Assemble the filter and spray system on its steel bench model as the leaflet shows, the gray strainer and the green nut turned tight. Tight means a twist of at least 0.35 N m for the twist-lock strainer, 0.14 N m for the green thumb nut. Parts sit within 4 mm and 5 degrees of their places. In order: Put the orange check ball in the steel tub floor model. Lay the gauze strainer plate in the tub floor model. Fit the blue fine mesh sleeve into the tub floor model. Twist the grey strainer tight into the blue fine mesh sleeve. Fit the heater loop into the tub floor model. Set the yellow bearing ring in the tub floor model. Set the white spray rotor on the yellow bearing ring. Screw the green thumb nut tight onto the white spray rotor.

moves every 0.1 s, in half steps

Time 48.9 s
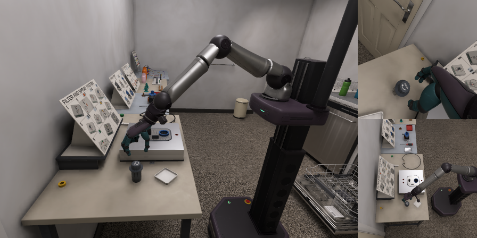C523 R459612417501600500406501466056t515511625i524582625m506582625r490540566l479539559e543507468

hold
hold
R500498500
hold
hold
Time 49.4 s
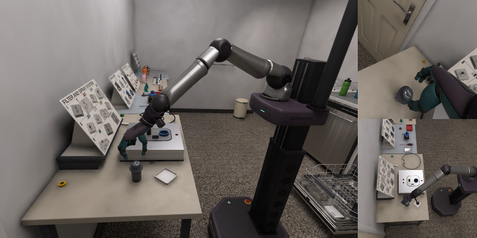C523 R458612413500600500406500466056t515511625i524582625m506582625r490540566l479539559e543509466

R505520504
R509542505
R511558505
R507556504
R505550504
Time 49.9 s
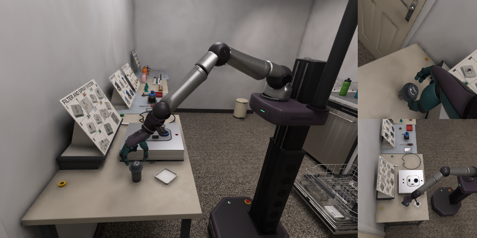C523 R459621413501600500406501466056t515511625i524582625m506582625r490540566l479539559e542513464

R503540503
R503526505
R501512502
hold
hold
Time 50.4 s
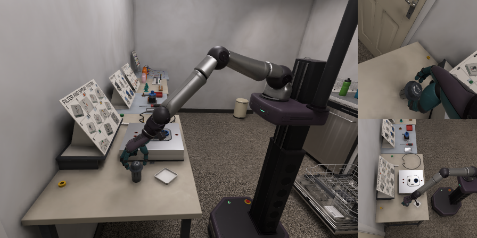C523 R459625413500600500406500466056t515511625i524582625m506582625r490540566l479539559e542517462

hold
Rt500505500i500495500m500495500
hold
Ri500495500m500495500
Rt500504500i500495500m500495500
Rt500504500i500495500m500495500
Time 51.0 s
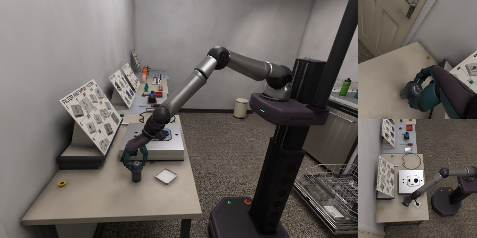C523 R459625413500600500406500466043t515517625i524575625m506575625r490540566l479539559e542517462

Rt500504500i500495500m500495500
Rt500504500i500495500m500495500
Rt500504500i500495500m500495500
Rt499500500i500495500m501500500
Rt500505499i500498499m500499499
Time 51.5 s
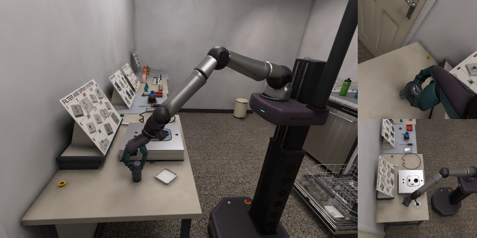C523 R459625413500600500406500466036t515519625i524569626m506571625r490540566l479539559e542517462

Rt501513497i499496498m500495498r500500498l500500498
Rt502521495i499493498m499491497r500500497
R503496503t502521495i499490498m500491497r500500497l500500497
R503488503m500490497r500500497
R501476502r500500497l501500498
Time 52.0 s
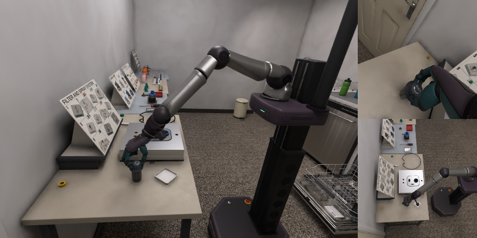C523 R459625413500600500406500466033t515522624i524570625m506570625r490540562l479539556e542517462

R501456502r500500497l501501498
R501438502r500500497l501501498
R501430502l500500498
R503434503r500501497l500500498
R501454502
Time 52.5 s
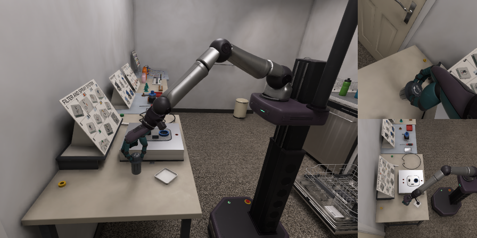C523 R459614414500600500406500466033t515522624i524569625m506570625r490540558l479540553e543509464

R502472501
Rr499501499l500501499
hold
hold
Rr500501499l500501499
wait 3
R503498505
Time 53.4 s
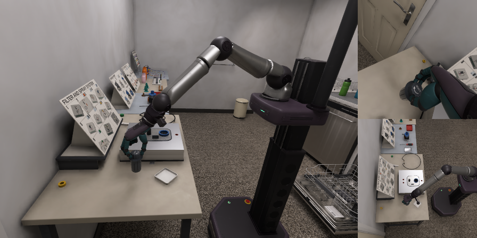C523 R459612413500600500406500466033t515522624i524569625m506570625r490542556l478542551e544508465

Re496504507
hold
hold
R501498502
hold
hold
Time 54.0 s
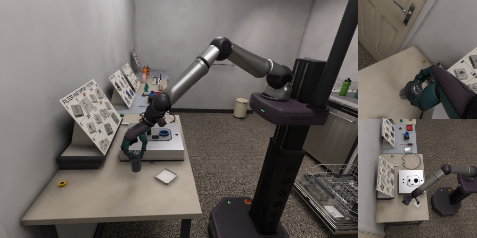C523 R459612414500600500406500466033t515522624i524569625m506570625r490542556l478542551e543508466

R512476530502500501500
R520452562
R531428598
R540418619501500498500
R544424634
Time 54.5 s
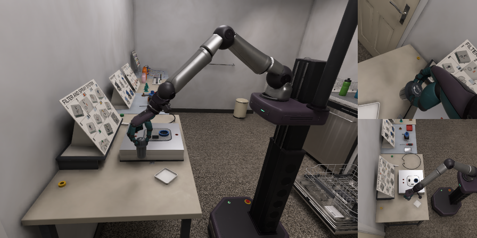C523 R463601429500600501406500466033t515522624i524569625m506570625r490542556l478542551e547496474

R548436644503498497500
R551458653e543446622
R554478658503500497500e543462624
R553496662
R553506662
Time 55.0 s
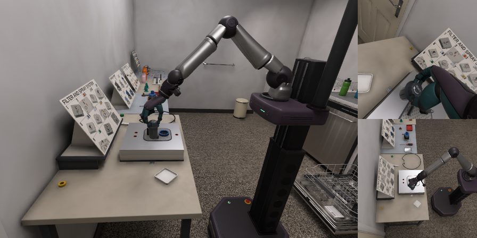C523 R472595459501600503406502466033t515522624i524569625m506570625r490542556l478542551e556485497

R553518660501500496500
R553526654
R546530633t503519495i498489497r500501499
R537526606
R524516565
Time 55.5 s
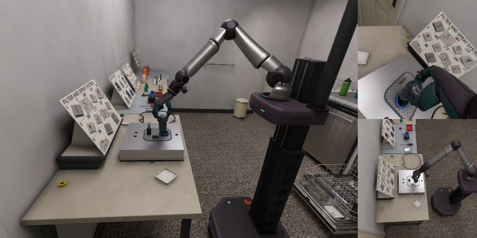C523 R481600487503600503406504466033t516522624i524569625m506570625r490543556l478542551e564486520

R512506532502500501500
hold
R503500503
hold
Rt501520495
hold
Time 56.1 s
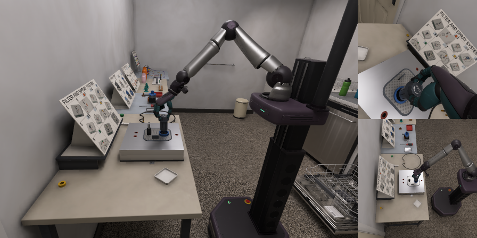C523 R482601489503600504406504466033t516522624i524569625m506570625r490543556l478542551e565487523

hold
R502500499
hold
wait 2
R506510500499500504500
R510524501500500506500t500519495
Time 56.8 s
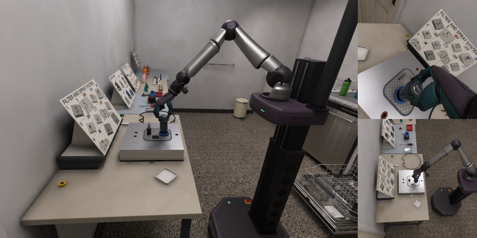C523 R482601489503600504406504466033t516522624i524569625m506570625r490543556l478542551e565486522

R510534501
R506540500
R504548501501500502500
R504556501
R502558501
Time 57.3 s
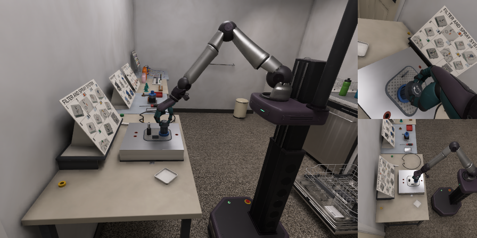C523 R483610489500600504406501466033t515522624i524569625m506570625r490543556l478542551e560489517

R502558501
R504550499
R504538501
R504522501
R502510501
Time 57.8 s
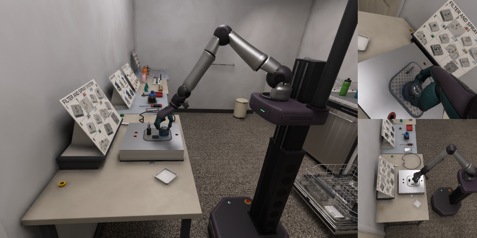C523 R483620489500600504406501466033t515522624i524569625m506570625r490543556l478542551e555493513

hold
hold
R505504497500524500500t503523494i498488497m500489496
R504504499500548500500t503527492i498486496m500487495
R502502499501572498500t504528492
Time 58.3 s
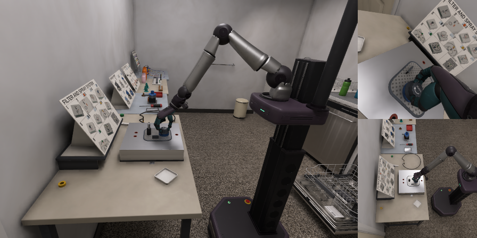C523 R483620489500600504403501475032t513522624i523569625m507570625r490543556l478542551e552491503

R502502501502588499500
R501502502502600501500t506527492
R503502505504610501500
R503500505504618501500
R501500502504622501500
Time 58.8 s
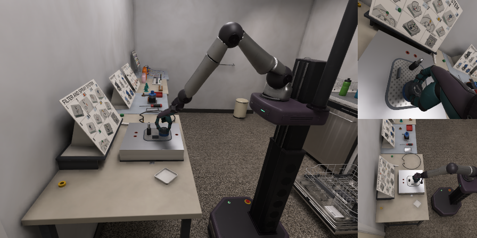C523 R483620490503600503409502541032t516523624i524569625m507570624r490543556l478542551e552496456

R502498501501624502500e544636303
R501498498501624502500
R502498499501622502500
R502498501504612501500
R504498501502598499500t507528492
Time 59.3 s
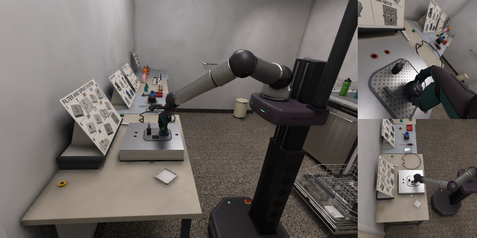C523 R482620490504600500469501595032t510523624i524568625m508571625r490543556l478542551e557520429

R506498502502582499500t510528492m498485496
R508498502501564498500t513527492m498484495
R508498502501540498500
Rt516528492
hold
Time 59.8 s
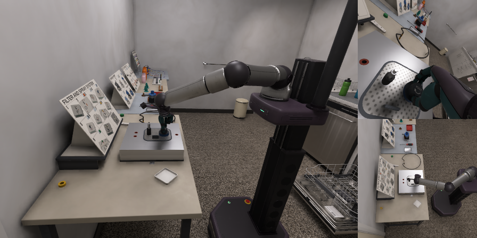C523 R482620490504600500508500600032t510523624i525568625m507571625r490543556l478542551e554528431

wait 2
Rt512524494i497487497m499487496
Rt505510498i499495499m499494498
Rt500499500i500501500m500501500
Rt500497500i500503500m500503500
Rt500496500i500504500m500505500
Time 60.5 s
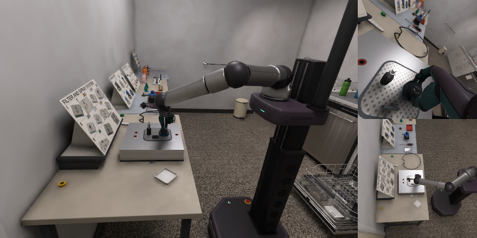C523 R483620490504600500509500600036t511521624i525571625m507573625r490543556l478542551e554529431

Rt502490500i499510500m500510500r500499504l500499503
Rt503492500i499510500m500507500r500499503
Rt503495500i499506500r500498507l501498506
Rt502499500i499501500m499500500r500499504l500499503
Rl500500503
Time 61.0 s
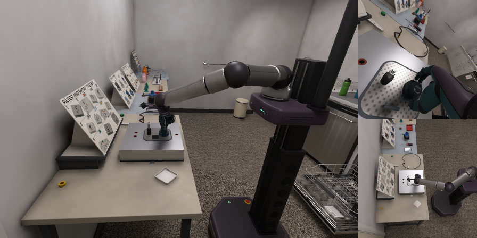C523 R483620490504600499510500600053t514513624i524581625m507581625r490541562l478540556e554529431

Rt501501500r500500502l500500502
R501490502
R501478502r500500502
R501458502r500500502l501500501
R501440502
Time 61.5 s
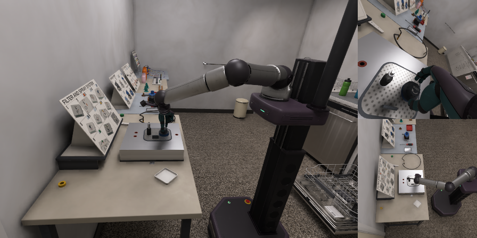C523 R483616490504600499509500600052t515513624i524581625m506581626r490541565l479540559e554527431

R501430502
R503428503l500499501
R503444503
hold
R502486501
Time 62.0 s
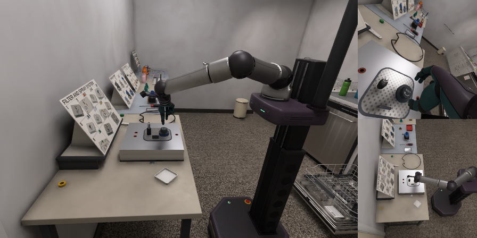C523 R483606490504600499509500600052t515513624i524581625m506581626r490541566l479539560e556519430

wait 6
R501498504
hold
hold
hold
hold
Rt500498501i500502501m500501500r500500501
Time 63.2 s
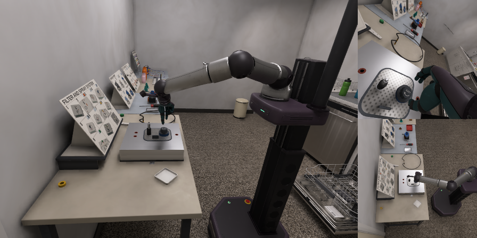C523 R482605490504600499509500600052t515513624i524581625m506581626r490541566l479539560e556519431

Rt500491502i499510502m500506501r500498510l501499503
Rt500483501i498518501m499515501r498507535l501499520
Rt500479498i498519498m498521500r495538553l498518543
Rt501484497i498514497m498519499r495562543l493554542
Rr497557519l491564520
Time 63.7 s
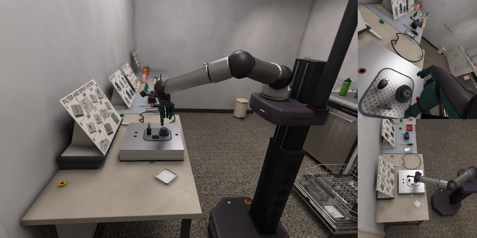C523 R482605490504600499509500600096t515490624i521602625m504604626r485586624l474573610e556519431

Rt500496499r502528501l496541500
Rr502512498l499518493
Rl500507496
R503498505t500507502i500497501m500497500r501498499l500492503
R501494527504486501500t500512502i500488501m500488500r500489500l501473506
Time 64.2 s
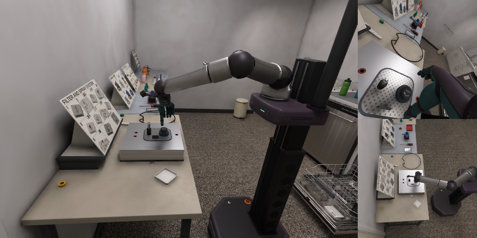C523 R482605490504600499509500600096t515491624i521603625m504604626r487603622l472596606e556519431

R497486557512468501500t500513501r500489500
R494478590520446503500t500511500i500490500m500489500r500488500l501483502
R491470616526432505500t500509499i500491499m500489499r500489500
R491470632527422507500t500511500i500490500m500488500r500489500l500495500
R492474641528418510500t500512500i500490500m500488500r500488500
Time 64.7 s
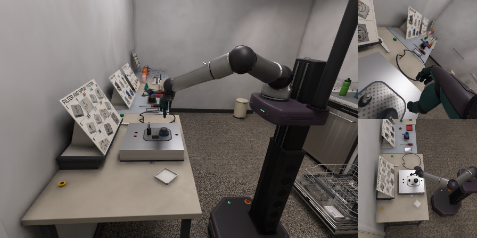C523 R480601510499599514470487594059t515510624i521584626m504584625r487584622l473572609e557515431

R496480644527416514500t500512500i500488500m500488500r500488500
R501488648528416518500t500510500i500489500m500488500r500488500
R517494648525416521500t500510500m500490500r500495500
R535498644522416525500t500503500i500494500m500495500r500495500e456428697
R552512637519414528500t500504500m500497500e455462716
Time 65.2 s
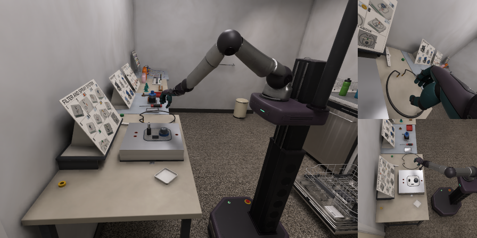C523 R480599537479595524430468564032t515523625i521571626m504570625r487572622l473571609e550501455

R561532625514414531500t500504499i500496499e455516724
R566556616508412531500t500502500i500499500e455572724
R567576610504414532500
R566592605500414531500
R567600603498416531500
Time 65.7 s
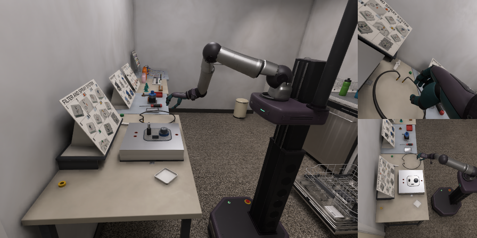C523 R490611563447585508416447508028t515525625i521568626m504568625r487569622l473571609e541514498

R562592590495432526500
R555578573495452517500
R539552546
R522528525
hold
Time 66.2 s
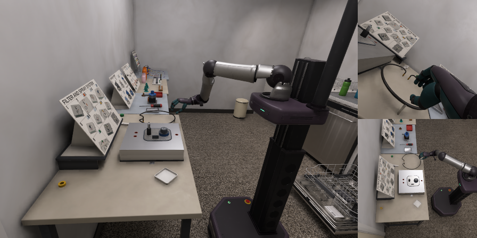C523 R497624574440579491422439487028t515525625i521568626m504568625r487569622l473571609e547537524

hold
hold
R502500499
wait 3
R502498494
hold
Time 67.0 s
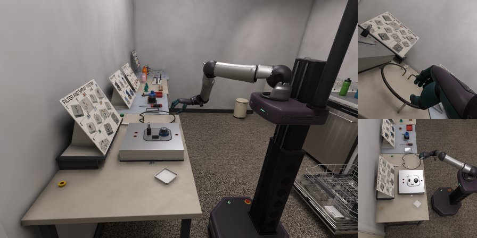C523 R498624574440579491422439487028t515525625i521568626m504568625r487569622l473571609e548538525

hold
hold
hold
R508524500
R512548503499500502500
R512566503
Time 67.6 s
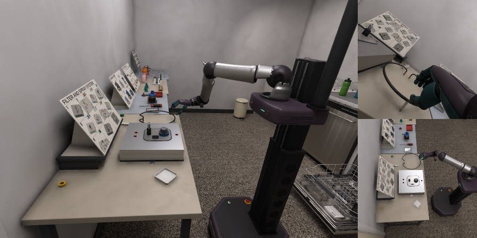C523 R498627574440579491422439487028t515525625i521568626m504568625r487569622l473571609e548540526

R508566502
R506560500
R505550497
R502534499
R502516499500500500500
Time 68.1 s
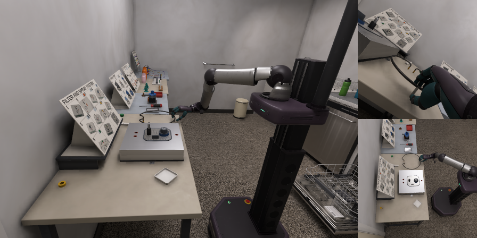C523 R499639574439579490422438488028t515525625i521568626m504568625r487569622l473571609e551550529

hold
hold
hold
Rt500505500i500494500m500495500r500494500l500495500
hold
Rt500505500i500494500m500495500r500494500l500498500
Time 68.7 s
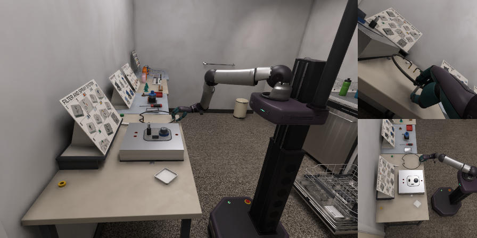C523 R499640574439579490422438488020t515529625i521563626m504564625r487565622l472567609e551550529

Rt500505500i500494500m500495500r500500499l500502500
Rt500504500i500494500m500495500
Rt500505500i500499500m500495500
Rt500503500i500500499m500495500
Rt500500499m500495500
